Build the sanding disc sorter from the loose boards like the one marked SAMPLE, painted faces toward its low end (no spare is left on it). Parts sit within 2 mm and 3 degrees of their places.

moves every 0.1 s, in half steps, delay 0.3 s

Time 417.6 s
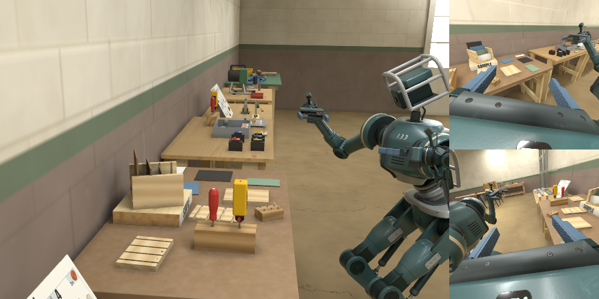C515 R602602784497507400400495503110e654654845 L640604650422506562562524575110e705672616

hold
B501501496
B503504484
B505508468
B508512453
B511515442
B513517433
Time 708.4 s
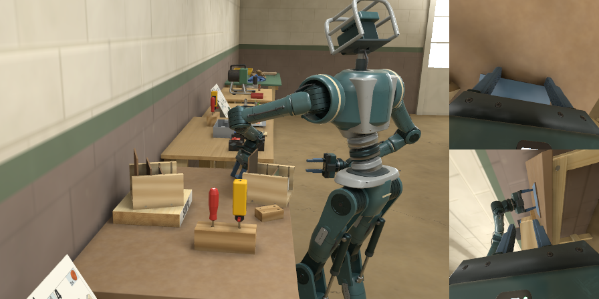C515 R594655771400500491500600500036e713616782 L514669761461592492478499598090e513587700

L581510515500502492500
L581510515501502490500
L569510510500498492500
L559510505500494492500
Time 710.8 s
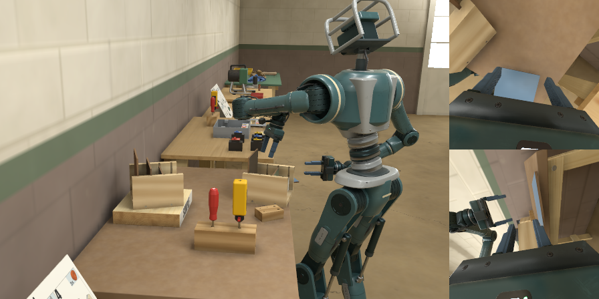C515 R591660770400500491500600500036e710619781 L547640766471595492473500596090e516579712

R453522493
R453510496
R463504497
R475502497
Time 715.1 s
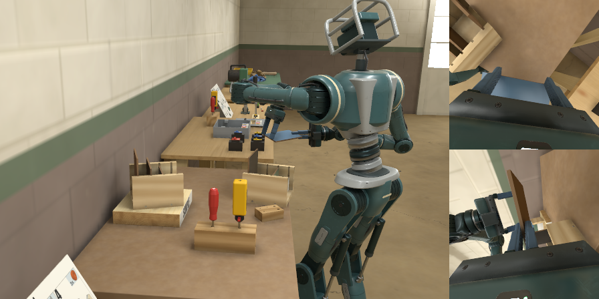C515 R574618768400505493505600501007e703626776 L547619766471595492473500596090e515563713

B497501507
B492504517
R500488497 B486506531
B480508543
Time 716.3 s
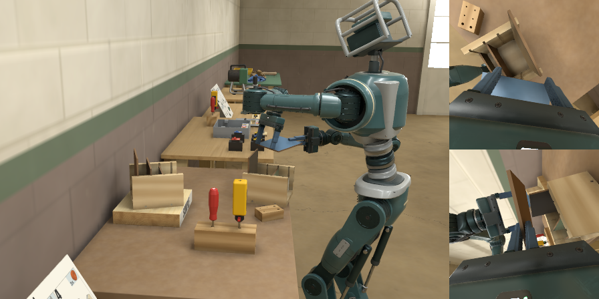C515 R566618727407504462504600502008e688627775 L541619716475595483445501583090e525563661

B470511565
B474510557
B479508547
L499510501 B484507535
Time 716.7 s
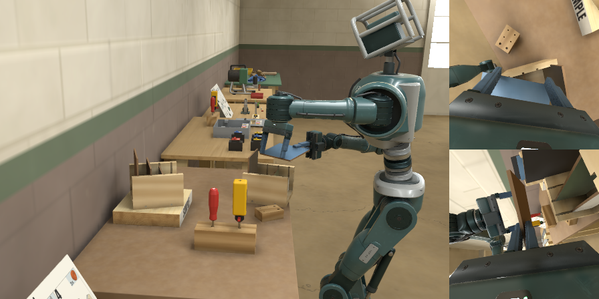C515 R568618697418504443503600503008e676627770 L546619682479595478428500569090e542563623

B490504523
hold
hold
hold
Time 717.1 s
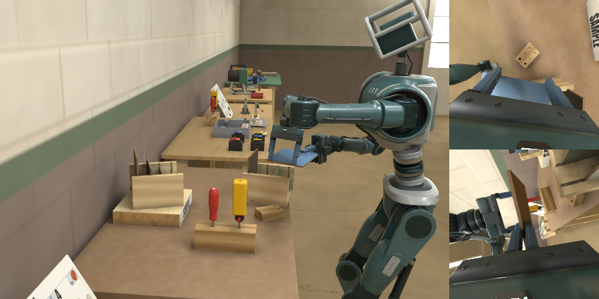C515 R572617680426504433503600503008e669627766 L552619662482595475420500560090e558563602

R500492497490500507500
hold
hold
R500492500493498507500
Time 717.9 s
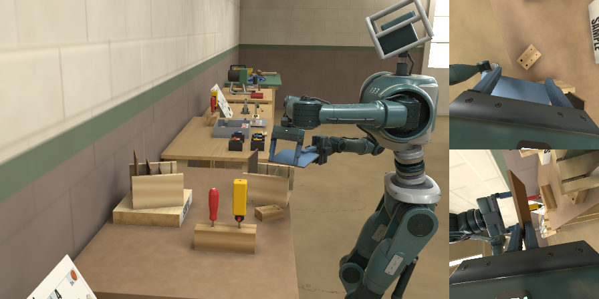C515 R572618680426503432502600502008e669627766 L552619661482595475419501559090e560563600

R500496500496500504500 L500500500503508500470
L500500497507518499500
L503504494513536499500
L506508491516552499500
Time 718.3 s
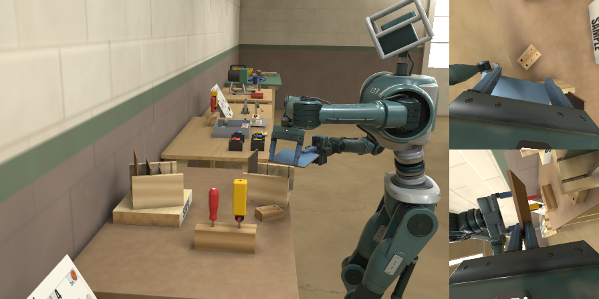C515 R572618680426502432501600502008e669626766 L552619661482595475419501559090e560563600

L508508489518560499500
L508508489517564500500
L508508489517568503500
R494494503496502507500 L508508489516568507500
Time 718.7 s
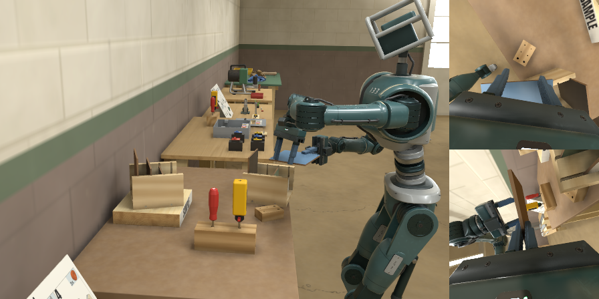C515 R573618680427503431503600501006e668626767 L552618660477597491439493579060e562563592

R494490503492500500500 L510506487516568513500
R493484504487498490500 L510506487516566516500
R487470507479494473500 L510504487516564518500e548510429
R484458510470490459500 L508504489514564523500e551508432
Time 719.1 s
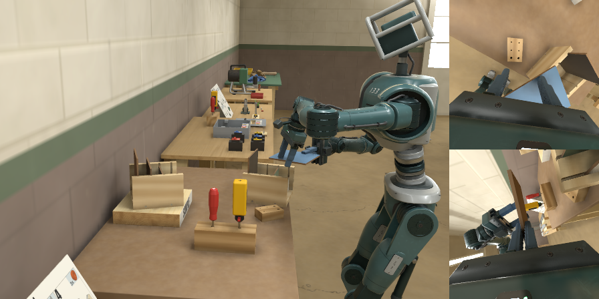C515 R573618680428503431503600501006e668625768 L553617659473595516483479596060e567565576

R482450513463488452500e445470533 L510506487513564527500e554508438
R480448514460486449500 L511506486511562531500e558510439
R480444514459486448500e445460533 L511506486511558534500e559508443
R477444514460488446500e452464523 L513506487511556537500
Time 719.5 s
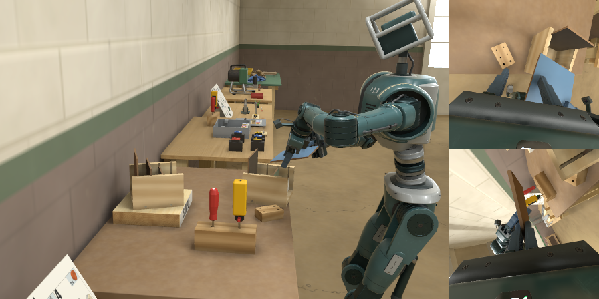C515 R571612680435510424529595488007e660621774 L554616657471587541531468590060e577567561

R476448513463490446500 L514504489511554540500
R477452517464490445500 L511506483510552544500
R476464518469492441500e469486500 L511504483510550547500
R479484516476490436500e467494493 L508496489513544547500
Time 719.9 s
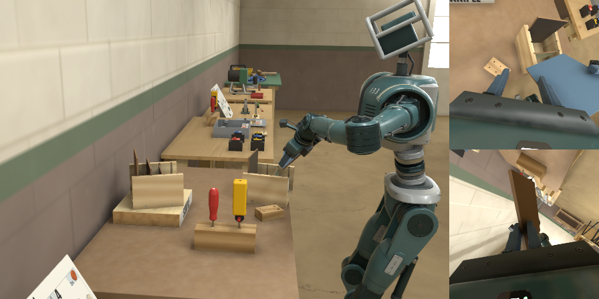C515 R569602682451514414567569473014e648612782 L555615655471573562570472565060e589568549

R482492516480488435500e466494492 L504496490510530535500
R483496514484488434500e463492492 L501498493506518523500
R484494513486488432500e460490492 L500498497503510511500
R484492513488488432500e458486492
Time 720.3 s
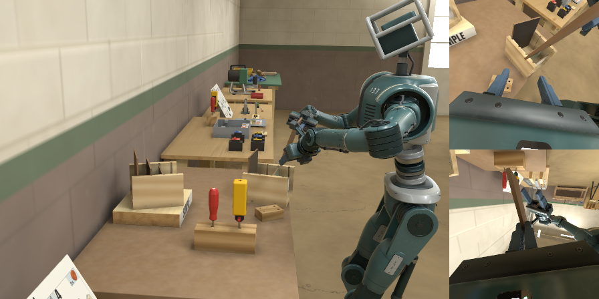C515 R565596686465516407592526470005e640608783 L557614652473557578593494536060e600568541

R483492517493490431500e458480494 L500500500
R483494517498494431500e459474496
R482496516505496432500
R482496516508496432500
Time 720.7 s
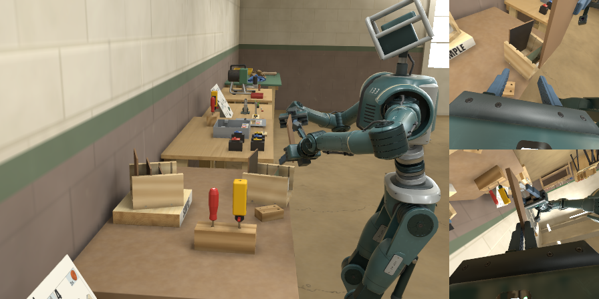C515 R561594688483518403594475478005e632606782 L557614651474553581595500531060e603568540

R482496516510498431500
R484496516510498436500
R490496510506500460500
R496498504501500484500
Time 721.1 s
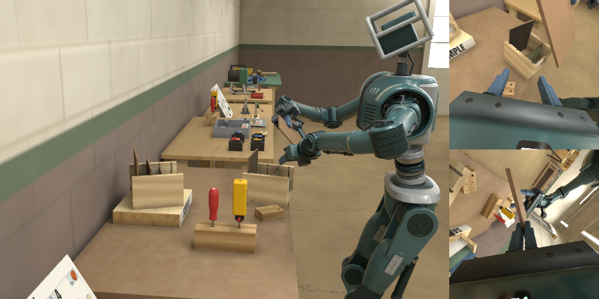C515 R557593692498526404571432480005e623600781 L557614651474553581595500531060e603568540

hold
hold
R492498506508504475500
R483496514517508446500
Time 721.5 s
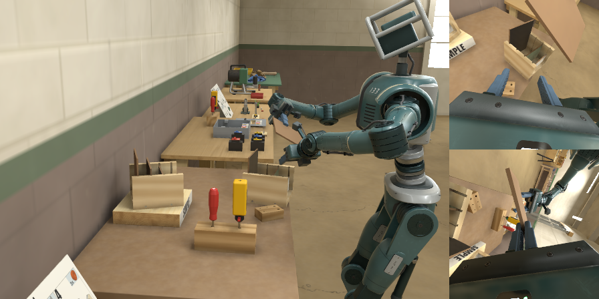C515 R556592694505529404552417478005e617596780 L557614651474553581595500531060e602568540

R479496518524512436500
R479498518528514438500
R479498518530516439500e467452493
R479496518531518441500e467450490
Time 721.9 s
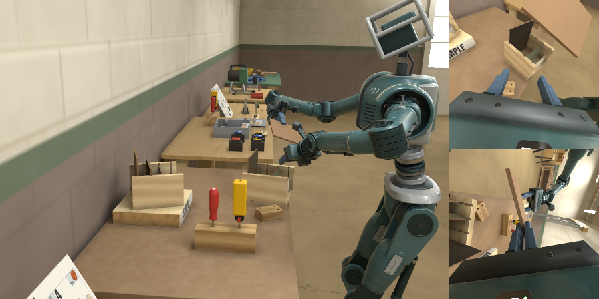C515 R554592696510534407529409470005e614593779 L557614651474553581595500531060e602568540

R479496518532522442500e469450489
R479496518532526445500
R479498518534530449500
R479498518537534452500
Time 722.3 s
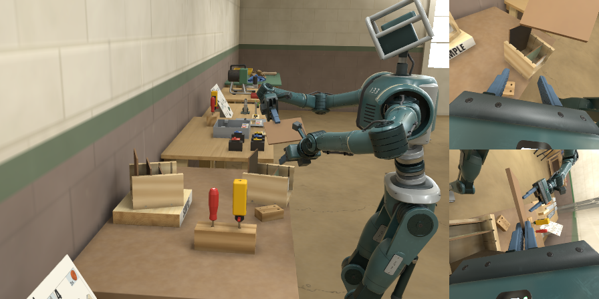C515 R549591700517548414483415450005e607583778 L557614651474553581595500531060e602568540

R479498518539536455500
R479498518539538455500
R480498517538538456500
R482498518537538457500
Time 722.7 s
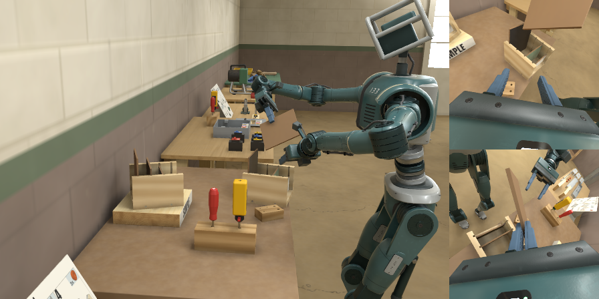C515 R545591703520559422448439440005e602574775 L557614651474553581595500531060e602568540

R480500520538542462500
R480504520538546465500
R482506518539548469500
R480506517538550470500e486462477
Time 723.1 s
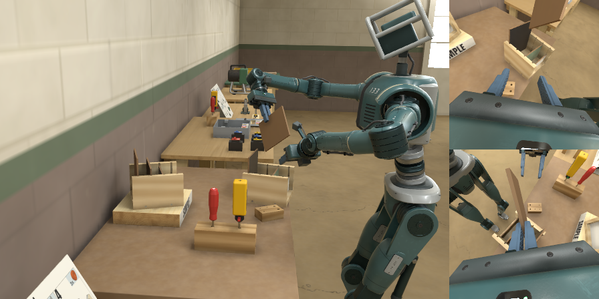C515 R541591708522574437415483450005e597565771 L557614651474553581595500531060e603568540

R479506518540552472500
R482506518538550473500
R485510518537546474500
R487514516532542476500
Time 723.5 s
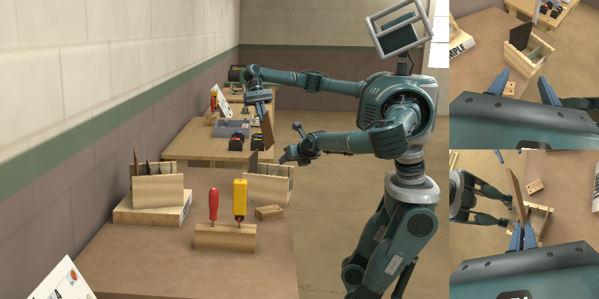C515 R536592712521585452402515484005e594558766 L557614651474553581595500531060e603568540

R490526510523530483500
R494538506511516491500
R497550503504506496500
R501554501
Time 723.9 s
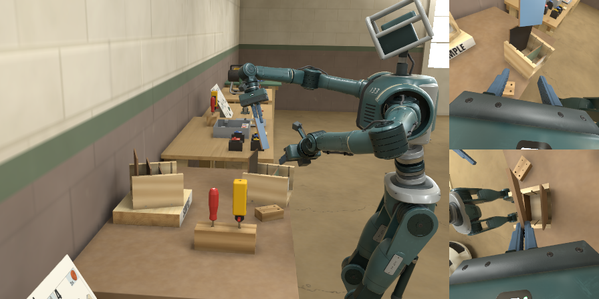C515 R533595715525591467408533522005e590553759 L557614651474553581595500531060e602568540

R500554500
R500548500e500518503
R500536500
R500524500
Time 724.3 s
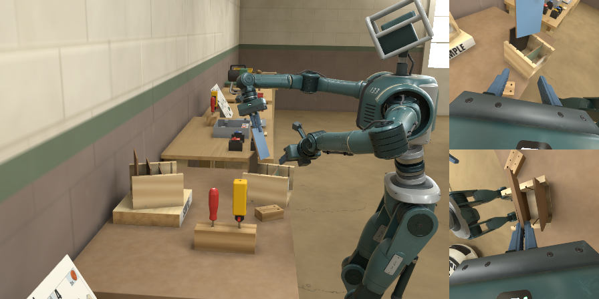C515 R533605716526591469410535527005e589557758 L557614651474553581595500531060e602568540

R500512500
hold
hold
R500496500503500500500
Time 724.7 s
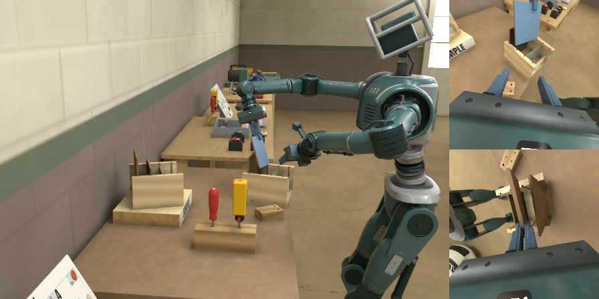C515 R533612716526591469410535527005e589560758 L557614651474553581595500531060e602568540

R499494499506498500500
R499490496510496499500
R496488496513494496500
R496490496513496496500
R497496497511496497500
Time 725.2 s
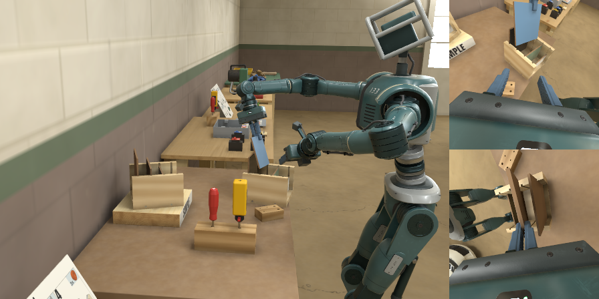C515 R533612716526592471410534527005e589560758 L557614651474553581595500531060e603568540

R499502499
R499504499503498500500
hold
hold
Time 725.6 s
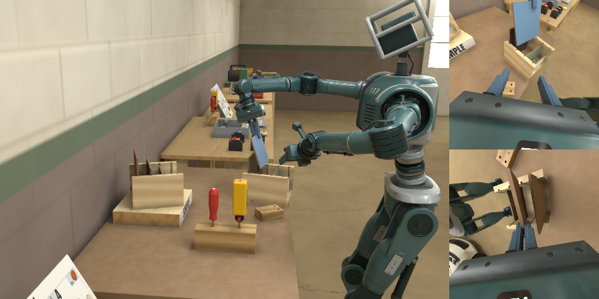C515 R532610715530593480410534527005e586558752 L557614651474553581595500531060e603568540

hold
R500504500
R500510500
R500514500
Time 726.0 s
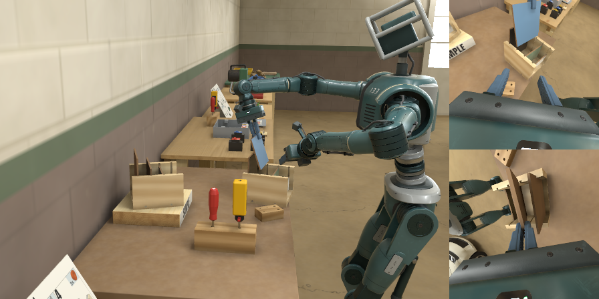C515 R532611715530594482410534527005e586558751 L557614651474553581595500531060e603568540

R500514500
R500512500
R500510500
R500506503
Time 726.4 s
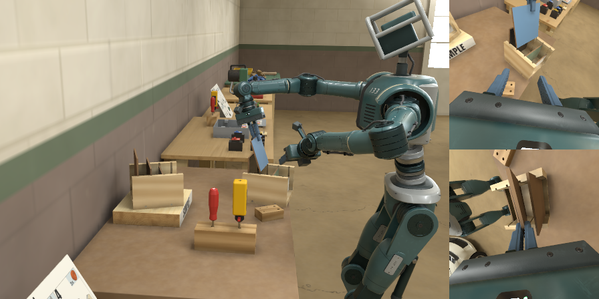C515 R532613715530594482410534527005e586559751 L557614651474553581595500531060e603568540

hold
R501502504
R501502504
R500502503501502499500
